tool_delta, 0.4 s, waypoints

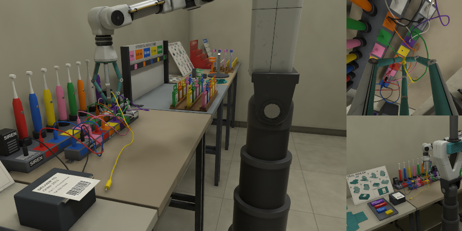R -244 258 979, 0 100 0, 95 0 -30, 9, tips 0 -12 199, 9 6 199, -9 5 199. Base. Camera 391, 0 31 95, 100 1 0

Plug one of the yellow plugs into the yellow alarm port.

R502494529500500500491t500507498i491494497m509494496 B500500500
